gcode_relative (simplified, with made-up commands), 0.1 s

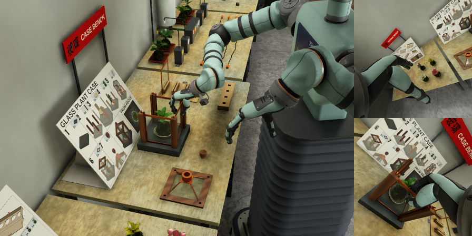R 480 -101 153, 14 -4 -99, 91 -38 14, 13, tips 13 26 104, 18 52 105, 3 52 105. L 353 407 452, 0 0 -100, -100 0 0, 81, tips 13 10 103, 18 -89 104, 3 -89 105. Base. Camera 560 1046 1007, -5 -79 -61, -100 8 -2

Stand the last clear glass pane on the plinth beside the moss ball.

T1 G91 G1 X0.1 Y-0.1 Z3.8 A0.0 B0.0 C0.0 S13.6
T1 M100 (middle) 1.0 0.3 0.0
